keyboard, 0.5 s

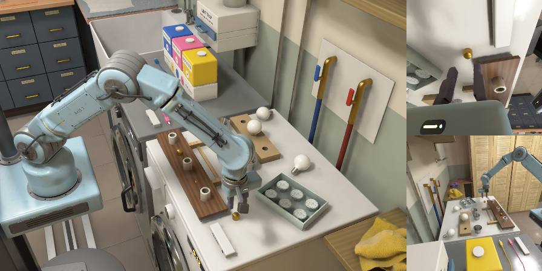R 80 815 739, 0 100 1, -92 0 -40, 32. Base. Camera 883, 0 61 79, 100 0 0

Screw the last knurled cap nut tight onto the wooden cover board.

> f17 s1
